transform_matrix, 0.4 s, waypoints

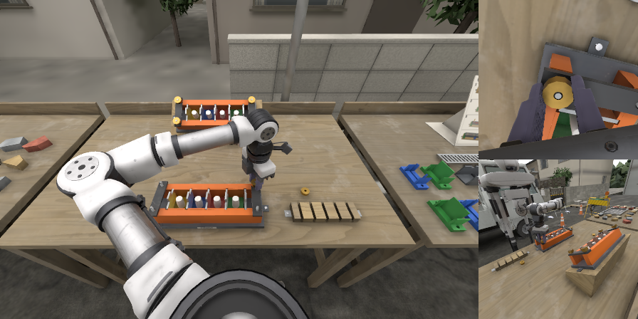R 631 -53 87, 0 0 -100, -89 -46 -1, 27. Base. Head 0 45. Camera 251 0 574, 71 0 -71, 0 -100 0
matrix: 0.464 -0.886 0.004 0.631 -0.886 -0.464 0.005 -0.053 -0.003 -0.005 -1.000 0.087; gripper: 0.027
base: 0.000 0.000 0.000
head: 0.000 0.786

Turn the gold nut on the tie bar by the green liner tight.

matrix: -0.353 -0.935 -0.004 0.631 -0.935 0.353 0.005 -0.054 -0.003 0.005 -1.000 0.086; gripper: 0.022
